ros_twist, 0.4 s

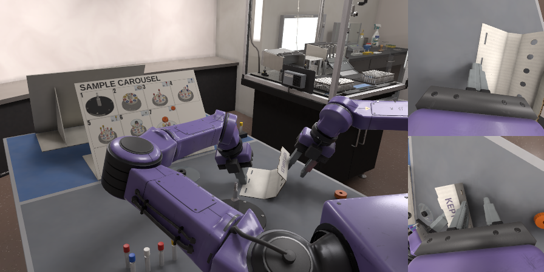R 562 -10 52, 33 29 -90, -39 -82 -41, 36. L 581 146 18, 24 -38 -89, -41 -87 26, 0. Base. Camera -242 398 511, 91 -15 -39, -16 -99 1

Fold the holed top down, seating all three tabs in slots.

right_twist: {linear: {x: 0.033, y: 0.065, z: 0.015}, angular: {x: 0.09, y: -0.04, z: 0.00}}
right_gripper: {position: 0.036}
left_twist: {linear: {x: 0.000, y: 0.000, z: 0.000}, angular: {x: 0.00, y: 0.00, z: 0.00}}
left_gripper: {position: 0.000}
cmd_vel: {linear: {x: 0.000, y: 0.000}, angular: {z: 0.000}}
